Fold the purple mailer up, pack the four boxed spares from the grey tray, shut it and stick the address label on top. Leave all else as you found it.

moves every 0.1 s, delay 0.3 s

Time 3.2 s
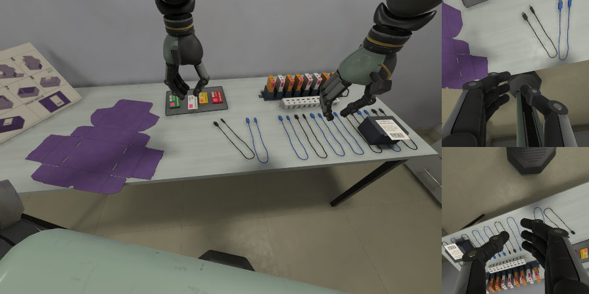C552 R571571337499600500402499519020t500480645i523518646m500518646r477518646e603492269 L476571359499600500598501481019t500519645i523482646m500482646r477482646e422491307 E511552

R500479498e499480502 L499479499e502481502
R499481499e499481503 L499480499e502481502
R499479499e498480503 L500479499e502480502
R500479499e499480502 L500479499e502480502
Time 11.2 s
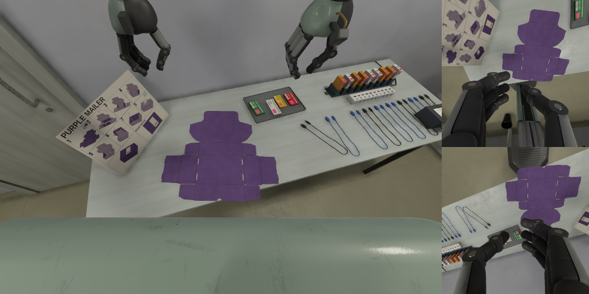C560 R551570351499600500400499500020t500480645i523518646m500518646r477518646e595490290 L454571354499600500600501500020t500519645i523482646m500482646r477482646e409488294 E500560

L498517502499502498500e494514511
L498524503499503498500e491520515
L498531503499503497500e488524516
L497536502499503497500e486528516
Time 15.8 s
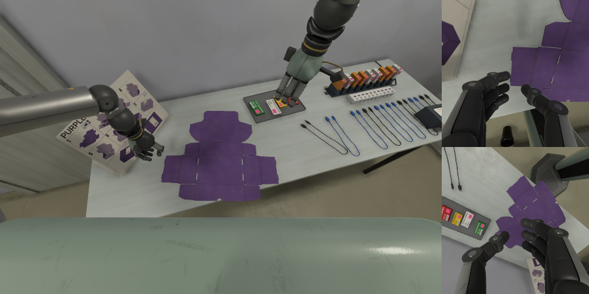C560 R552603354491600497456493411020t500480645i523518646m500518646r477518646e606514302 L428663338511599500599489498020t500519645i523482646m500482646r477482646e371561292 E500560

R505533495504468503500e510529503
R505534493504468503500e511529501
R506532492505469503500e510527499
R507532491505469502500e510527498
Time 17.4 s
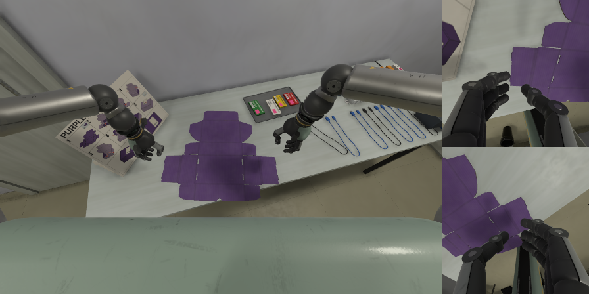C560 R564655341487599499594512468020t500480645i523518646m500518646r477518646e623555296 L428663338510599500599490498020t500519645i523482646m500482646r477482646e371561292 E500560

R507510492502488499500e503510494
R505508492501490499500
R504507494501493499500
R503504496501495500500
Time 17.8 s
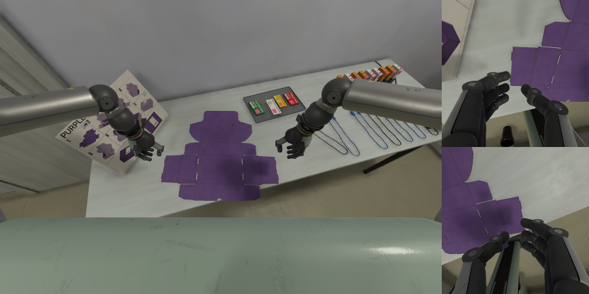C560 R567661338489599500599511490020t500480645i523518646m500518646r477518646e625559293 L428663338510599500599490498020t500519645i523482646m500482646r477482646e371561292 E500560

R502502497501497500500
hold
hold
R500513498500500500500 L500513498
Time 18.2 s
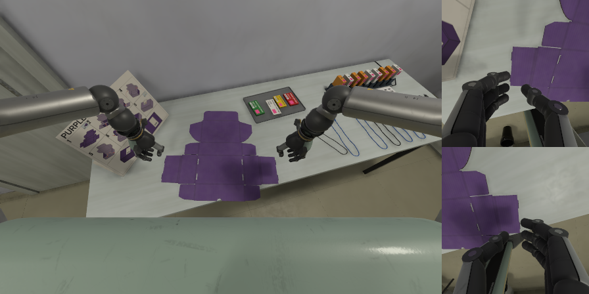C560 R568663336489599500599511498020t500480645i523518646m500518646r477518646e626561291 L428664338510599500599490498020t500519645i523482646m500482646r477482646e371561292 E500560

R500526498 L500526498
R500531499 L499531499
R500528499 L499528500
R500517499500500500500 L500517499
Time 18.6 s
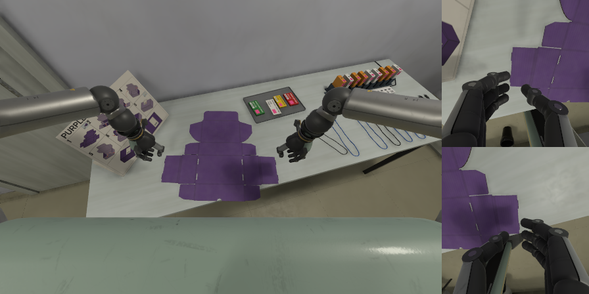C560 R568669336490599500599510499020t500480645i523518646m500518646r477518646e625563292 L428669338511599499599489498020t500519645i523482646m500482646r477482646e372564293 E500560

hold
R500499498 L500499498
hold
R500502499 L500502499
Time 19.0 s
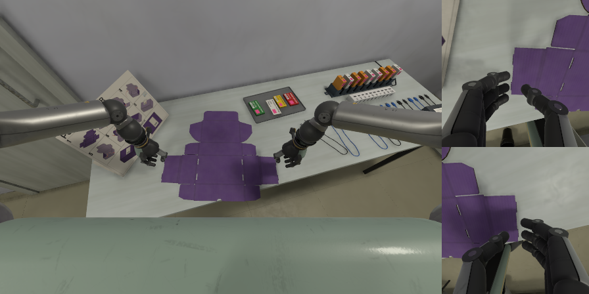C560 R568678336490599500599510499020t500480645i523518646m500518646r477518646e623567293 L428678338511599499599489498020t500519645i523482646m500482646r477482646e374567293 E500560

R499517499 L499517499
R498532499 L499532499
R498536498 L499537498
R499532498 L499533498501499500500
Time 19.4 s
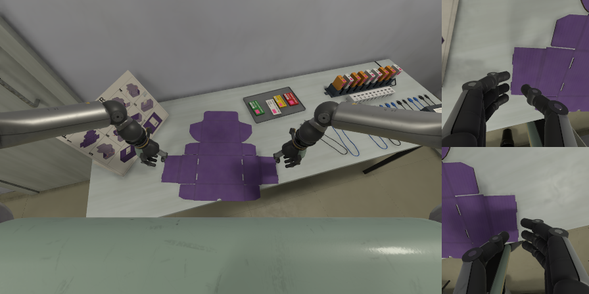C560 R568679336490599500599510499020t500480645i523518646m500518646r477518646e622569294 L428679338511599500599489498020t500519645i523482646m500482646r477482646e375569294 E500560

R500523498501500500500 L499524498
R500516499 L500516499
R500508499 L500508499
Li500499501m500499501
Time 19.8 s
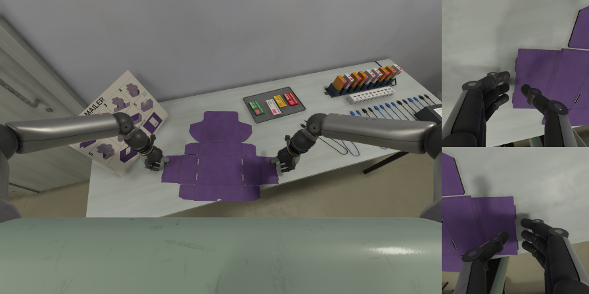C560 R568695335490599500599510499020t500480645i523518646m500518646r477518646e618576295 L428695337511599500599489499020t500519645i523482646m500482646r477482646e379576295 E500560

Lr500499501
Ri500501501m500501501r500501501 Lt500501500
R499503499 L502506499i500498501
R495502499 L506503499m500498502r500498502
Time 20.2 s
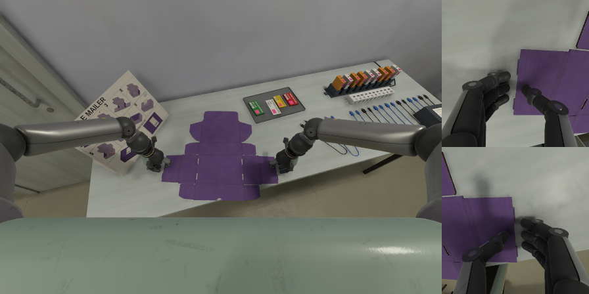C560 R568696336490599500599510499020t500480645i523517646m500517646r477517646e617577297 L427696339511599501599489499019t500519645i523483646m500483646r477483646e379577297 E500560

R490501499 L510500499t500501501i500498502
R488501499m500501501 L513500499
R490501499 L511501498
R492501499 L508501498t500499500
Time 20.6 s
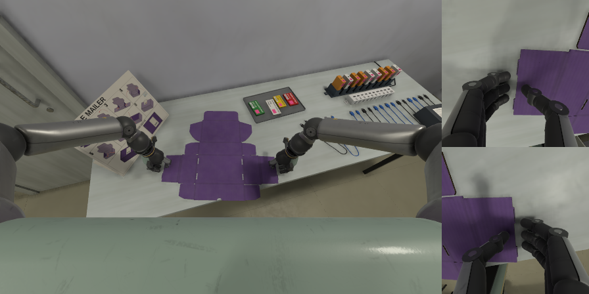C560 R566696336490600500600510499020t500480645i523518647m500518647r477518646e616577297 L429695338510600500600490499021t500520645i523481647m500481647r477481647e380577297 E500560

R494501498 L506501498r500501500
Li500501500m500501500
Lr500502500
Ri500497500m500499500 Li500503499m500501499
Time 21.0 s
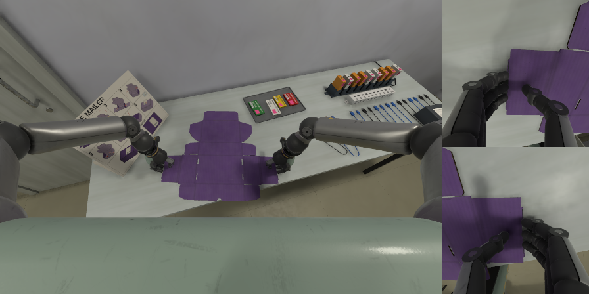C560 R564696336490600501600510498021t500480645i523520647m500519647r477519647e615578298 L432695338510600501600490499022t500520645i523479648m500481648r477481648e381577297 E500560

Li500504499m500502499r500502499
R498501498500500502500i500496500r500499500
R499501498499500509500 L501501498499501492500i500504499r500502499
R500500498499500516500i500495499m500498499 L500499498499501484500i500505499
R500499498500499519500i500494499r500499499 L499498498500500480500
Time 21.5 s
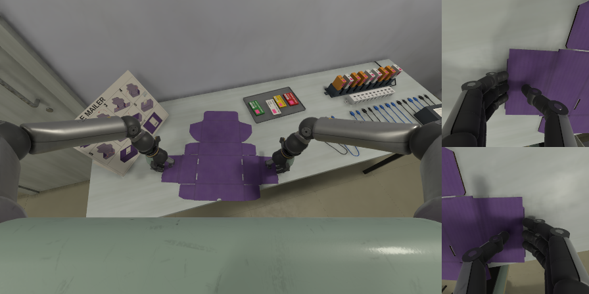C560 R564695336489599501599511498021t500480645i523521647m500519647r477519647e616578297 L432695338511599500599489499021t500520645i523479647m500482647r477481647e381577297 E500560

R500499498500499520500i500494499r500499499 L500498498500500481500i500506499
R500497498500499519500i500493499m500499500 L500496498500501482500
R499495498500499515500i500492499m500501500 L501494498500501485500i500507499
R496491498500499510500 L503490499500500490500r500502499
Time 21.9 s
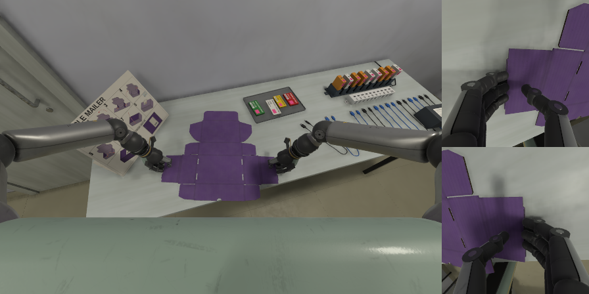C560 R565694336466594501594534498020t500480645i523521647m500518646r477518646e623577289 L431694338533594500594467500020t500520645i523480647m500482647r477482647e374577290 E500560

R494487499500500504500i500490498 L506486499500500496500i500508498
R491484499500500495500i500488497 L510484499500501505500i500509497
R488484499499499488500i500486496 L513485499500501511500i500512497r500501500
R485486500499499487500i500485495m500499500 L515486500500501513500i500513496r500499501
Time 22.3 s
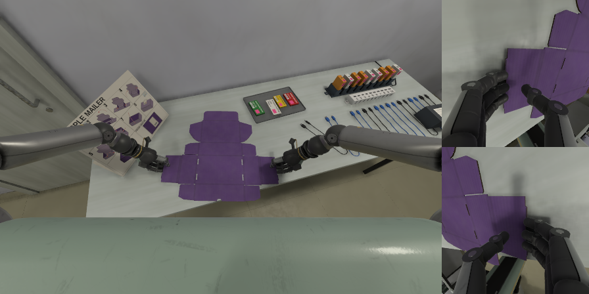C560 R565690335456590502590544498021t500480645i523524649m500519647r477518646e626576285 L431690337544590500590456500020t500520645i523477648m500482647r477483646e371576286 E500560

R487488500500499489500i500484495 L513488499500501511500i500515496
R497492500500498500500i500483494 L503491499500501500500i500517495
R508496499500498512500t500498500i500484494m500502500r500502500 L491496499500501489500t500502500i500516495m500498500r500498500
R516503498500499519500t500497500i500494497m500503500r500503500 L483504499500501482500t500503500i500507497m500497500r500497500
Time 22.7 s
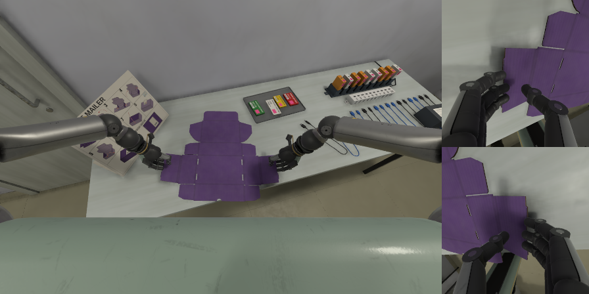C560 R561685335472596501596528498020t500480645i523524648m500518646r477518646e623573290 L434685337528596500596472500020t500520645i523475648m500482647r477482647e373573290 E500560

R519508498501500521500i500508502 L481508499500501479500i500493501
R512506499501500513500i500511503 L488506498500500486500i500490503m500498500
R506502500500500505500 Li500492502
Ri500505501 L500499500
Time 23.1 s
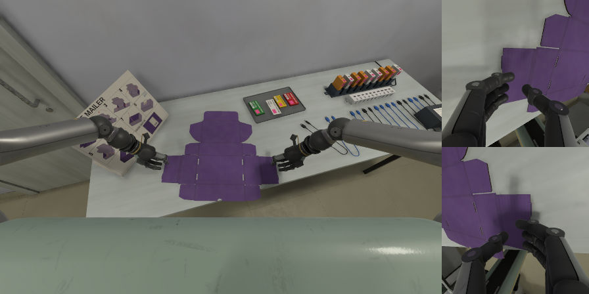C560 R567687335449586501586551499025t500478645i523514645m500520647r477520646e628574284 L428687338551586500586449499025t500522645i523485645m500480647r477480647e369574284 E500560

hold
L500499499
R500499498
R499503498500500493500t500502499 L501503499500500506500t500499500i500501500m500501500r500501500
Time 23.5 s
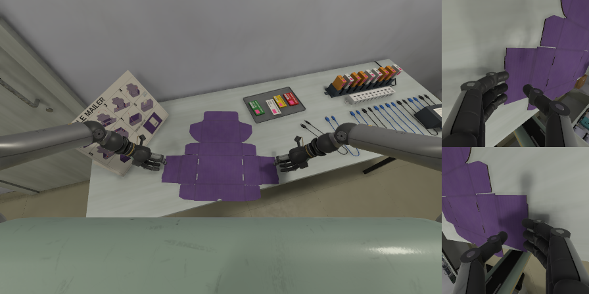C560 R568687335447585500585553499026t500477645i523521646m500521647r477521646e628575282 L428687337553585500585447499026t500522645i523480646m500479647r477479647e369575283 E500560

R498511499500500481500t500505499i500499500m500498500r500499500 L503510499500501518500
R496515500500500473500t500502500m500499500 L504515499500501527500i500499500e519500527
R496516500500500470500i500500501r500501500 L503517499500500530500t500495498i500501499m500503499r500503499
R496513500500500477500t500507498i500496499m500496499r500496499 L504513499500500524500t500498500i500501500m500502500r500502500
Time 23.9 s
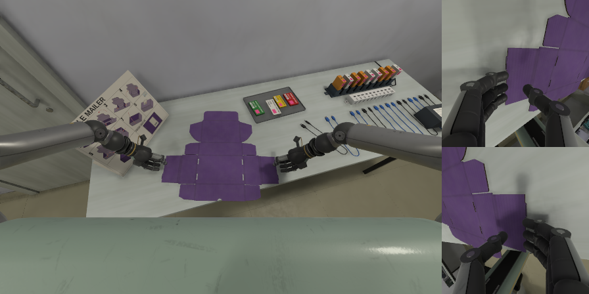C560 R567691336464593500593536499023t500479645i523521646m500520647r477520646e626575286 L428690338537593499593463499025t500522645i523480646m500480647r477480647e371575286 E500560

R494507500501500489500t500501500i500499500m500499500r500500501 L506507499t500497499i500501500r500502499
R493502499t500502500r500500501 L507502499501500503500t500494498i500503500m500503499r500503499
R492500497500500499500t500498501i500500501m500500501r500499501 L508500497t500500501i500501500m500501500r500501500
R492501498 L508500498t500501501m500500501r500500501
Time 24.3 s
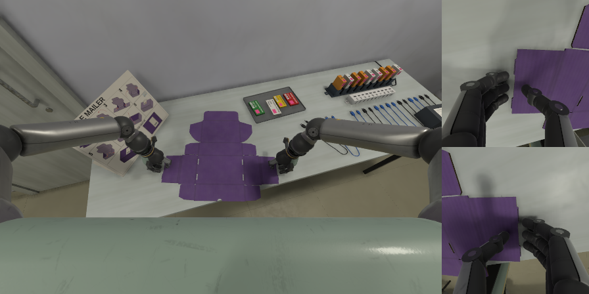C560 R566696335489599500599512499018t500483644i523518646m500518646r477519646e617578294 L429695337512599499599488499020t500519645i523481646m500482646r477482647e379576295 E500560

R495501500 L505500500m500499501r500499501
R496501500i500498500
Rt500499500i500497500
Ri500496500 Li500503501
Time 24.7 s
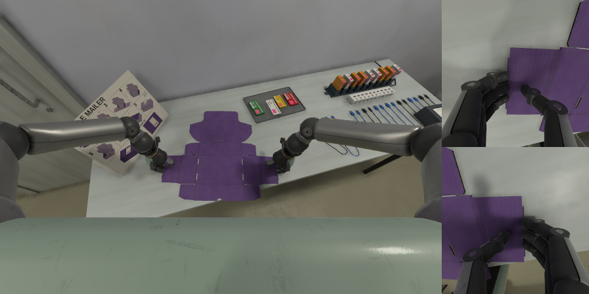C560 R564696336490600501599510498020t500481645i523520647m500518647r477518647e616578297 L432695337511599500599489499019t500519645i523480646m500482647r477482647e381577297 E500560

Rm500499499
Ri500495499
R498501499500500505500i500494499 L502501500500500495500i500504500
R498501499500500512500 L501500500499500488500
R499500499500499518500i500493499r500499499 L500499500499501483500i500505499
R499499499500499521500 L499499499500501480500
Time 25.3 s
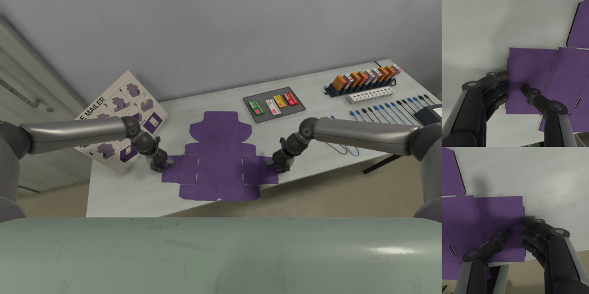C560 R564695336488599501599512498020t500480645i523521647m500518646r477519647e617578296 L432695337512599500599488499020t500519645i523480647m500482647r477482647e380577296 E500560

R499498499499499520500i500492499r500498499 L499498499500501481500i500506499
R499497499500499517500i500491499r500499500 L499496500500501483500i500507499
R497494499500499513500 L501493500500501487500
R495489499i500490498 L504489499i500509498
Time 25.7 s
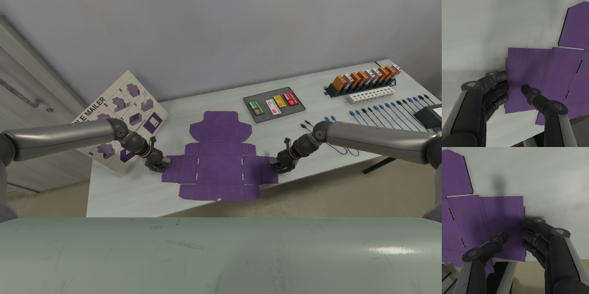C560 R565694336464593501593536498020t500480645i523521647m500518646r477518646e623578288 L431694338536593500593464499020t500519645i523479647m500482647r477482647e374577289 E500560

R492485499500499500500i500488497r500501500 L508486498500500501500
R489484499500499492500i500487496r500501500e497490510 L512484499500501508500i500512496
R489487499500499491500i500486495e494492513 L511487499500501509500i500514496
R492494500500499495500i500484495e494497510 L508494499500501505500i500516495
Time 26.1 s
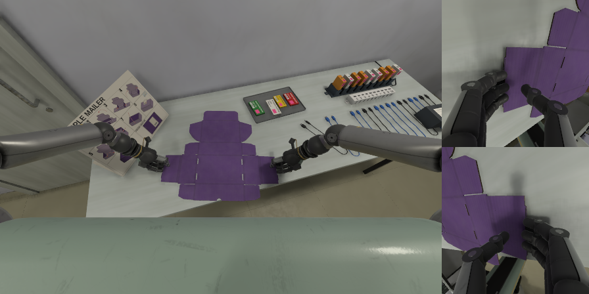C560 R565691335455589501589545498020t500480645i523523648m500518646r477517646e626576285 L431690337545589500589455499020t500519645i523476649m500482647r477482647e371575286 E500560

Li500517494
Ri500484495 Li500518494
Ri500483494 L505499499i500519494
Ri500482494 Li500519494
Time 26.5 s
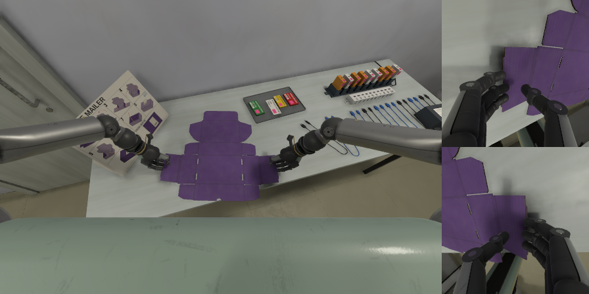C560 R563687336466594501594534498020t500480645i523522648m500518646r477518646e625574288 L433687337535594500594465500020t500519645i523476648m500482647r477482647e372573288 E500560

R492496499500499500500i500482494 L507496500500502500500i500520494
R486490499500499498500i500482494 L511490500500502502500i500521493
R480486499500499493500i500481494 L516487500500502507500
R476487499500498488500 L521487500500501512500i500521493
